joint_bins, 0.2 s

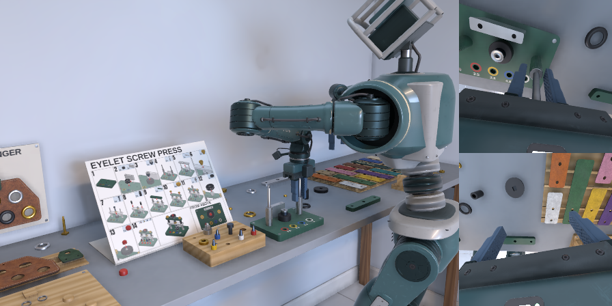R joints 87 80 -84 124 -89 93 -136, 351 -339 192, -1 -1 -100, 0 -100 1, 110. L joints 90 22 -109 117 -99 73 -96, 331 40 84, 0 0 -100, -22 -98 0, 30. Torso joints 433. Base. Camera -272 1241 540, 58 -78 -22, -81 -59 -3

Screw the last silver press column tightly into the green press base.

128 128 128 128 128 128 128 255 123 129 133 128 125 133 210 70 128 128 128 128
